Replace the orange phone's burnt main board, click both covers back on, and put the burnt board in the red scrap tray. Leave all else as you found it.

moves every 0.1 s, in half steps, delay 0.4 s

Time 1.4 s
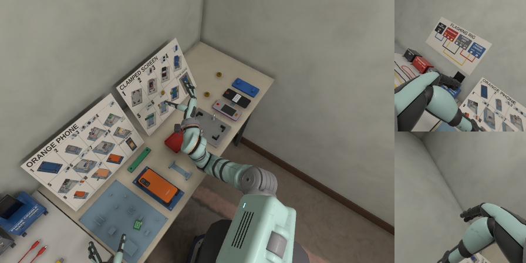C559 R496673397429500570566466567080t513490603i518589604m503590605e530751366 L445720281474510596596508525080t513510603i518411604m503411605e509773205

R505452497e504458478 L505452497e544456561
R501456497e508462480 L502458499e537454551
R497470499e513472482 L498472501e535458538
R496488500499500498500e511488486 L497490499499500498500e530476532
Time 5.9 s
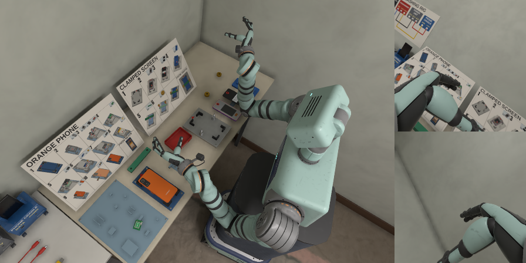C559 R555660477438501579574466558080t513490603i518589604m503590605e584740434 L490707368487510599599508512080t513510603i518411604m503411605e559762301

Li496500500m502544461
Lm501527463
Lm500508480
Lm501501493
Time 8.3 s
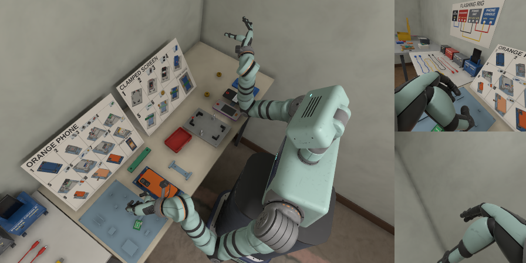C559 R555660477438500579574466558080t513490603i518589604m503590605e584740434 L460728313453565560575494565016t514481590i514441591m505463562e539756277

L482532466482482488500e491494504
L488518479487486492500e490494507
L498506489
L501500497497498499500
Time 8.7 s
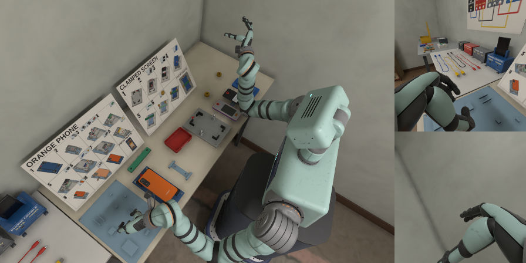C559 R555660477438501579574466558080t513490603i518589604m503590605e584740434 L453740299452578540562497579017t514481590i514440592m505463563e538755274

hold
L503496501
hold
R503494498503502501500
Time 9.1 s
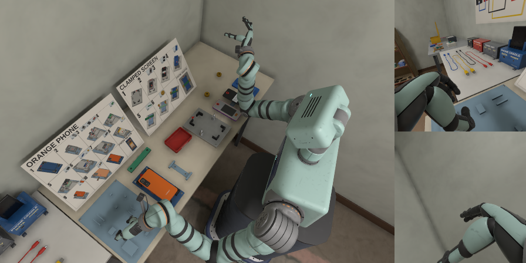C559 R555660477438501579574466558080t513490603i518589604m503590605e584740434 L452743296452582532557500582017t514481590i514440592m505463563e537755274

R504490495508506502500e499502496
R502482492516512502500e496506491
R499472484526518502500e497506488
R494464470536520503500e497508485
R484456451546520500500e497510481
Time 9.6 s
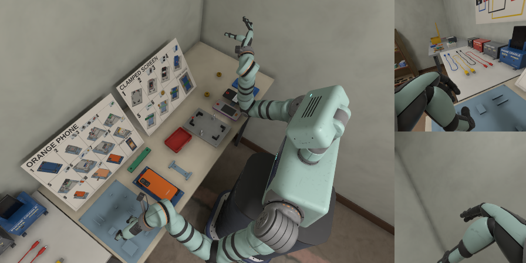C559 R555659477440498580575464555080t513490603i518589604m503590605e584740434 L452743296452582532557500582017t514481590i514440592m505463563e537755275

R467452430557518495500e494512477
R445452404567514489500e496514476
R418458375578506479500e497514473
R387476347584496467500e499514469
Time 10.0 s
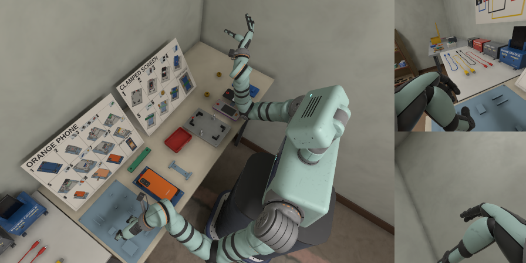C559 R553651470452476585582453533080t513490603i518589604m503590605e583742430 L452743296452582532557500582017t514481590i514440592m505463563e537755275

R358506326584486453500e499514469
R335544310584480438500e500514471
R325592305579476425500e501512470
R326636314570476411500e501510473
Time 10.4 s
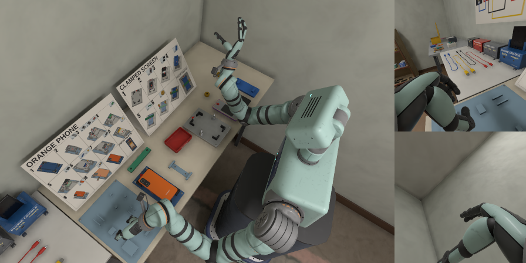C559 R535642443450442564573432496080t513490603i518589604m503590605e581745422 L452743296452582532557500582017t514481590i514440592m505463563e537755275

R341670330558476403500e496506476
R371686348544476400500e489498483
R410670349528460402500e473480499
R451650352515450401500
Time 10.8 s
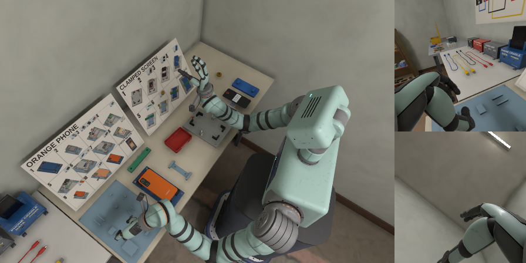C559 R495662400413456521533415459080t513490603i518589604m503590605e580748413 L452743296452582532557500582017t514481590i514440592m505463563e537755275

R489642362513452402500
R515636393517462407500
R532624423521472416500e460452520
R542608448523480427500e465454519
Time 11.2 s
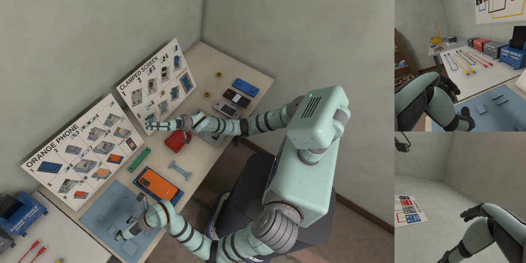C559 R472702365403524491485420441080t513490603i518589604m503590605e575745411 L452743296452582532557500582017t514481590i514440592m505463563e537755275

R543590471523486438500e470462513
R540570488522490451500e477468508
R532548498517494464500e482474505
R523530502512498475500
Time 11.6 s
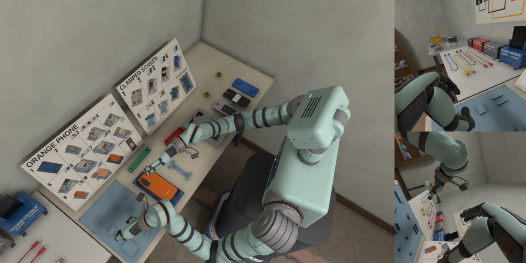C559 R478732346440577481456448426080t513490603i518589604m503590605e567737413 L452743296452582532557500582017t514481590i514440592m505463563e537755275

R513514501507498486500
R507502500
R503496501500500500500
R503496501
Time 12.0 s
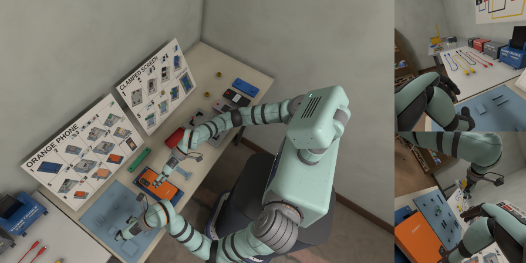C559 R486745344465593491448472419080t513490603i518589604m503590605e564732414 L452743296452582532557500582017t514481590i514440592m505463563e537755275

hold
R500500500501500497500
R490514500503500491500e483476500
R477530498505500482500e471462493
R467548498506502474500e466462467
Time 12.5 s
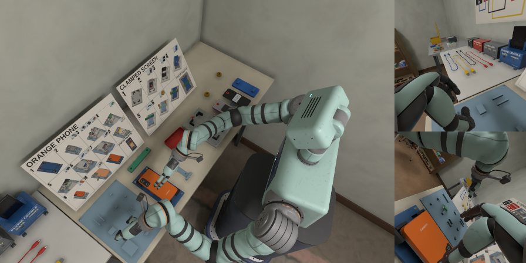C559 R486746344467594491448474419080t513490603i518589604m503590605e563731414 L452743296452582532557500582017t514481590i514440592m505463563e537755275

R468560495508502468500
R478556496509502467500
R489544498508502473500
R497528499504500485500
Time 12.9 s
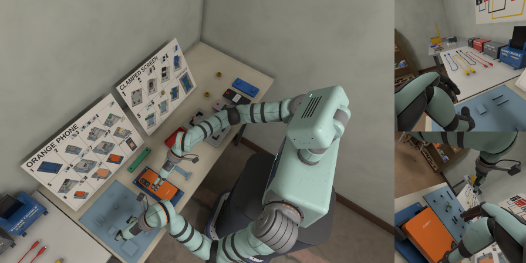C559 R482753344480598495445484418080t513490603i518589604m503590605e558725411 L452743296452582532557500582017t514481590i514440592m505463563e537755275

R503514501e495492489
hold
hold
hold
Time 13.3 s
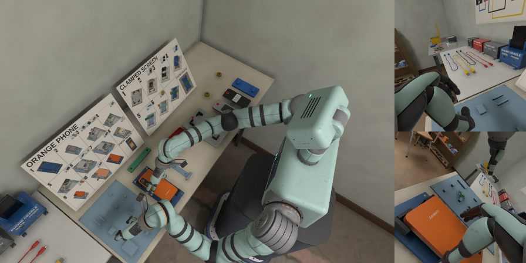C559 R478764343500600500443500418080t513490603i518589604m503590605e553720400 L451743296452582532557500582017t514481590i514440592m505463563e537755275

hold
hold
hold
R506496501
